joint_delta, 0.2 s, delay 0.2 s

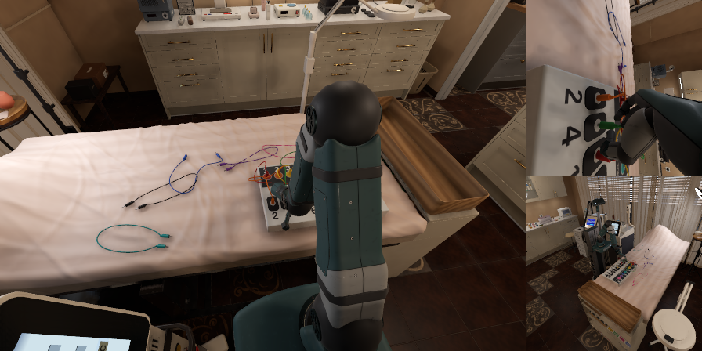R joints 4 31 141 -40 -47, 505 -43 78, 30 -46 -83, 84 54 0, 11, tips 17 29 106, 17 67 107, 6 43 74. Torso joints 620. Base. Head -12 49. Camera 16 156 798, 64 -14 -75, -21 -98 0

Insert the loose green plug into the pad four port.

R512466470628648499t500500500i500497501m500500501 B500500500
